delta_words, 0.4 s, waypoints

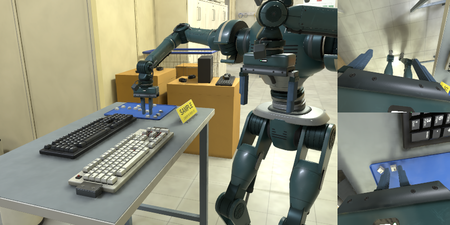R -112 387 1373, 0 100 0, -96 0 29, 23. L 233 191 725, 0 100 0, -72 0 70, 110. Base. Camera 419, -1 28 96, 100 3 0

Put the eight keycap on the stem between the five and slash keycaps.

R right 1 down 15 away 1 tipaway 0 L right 0 B500500500
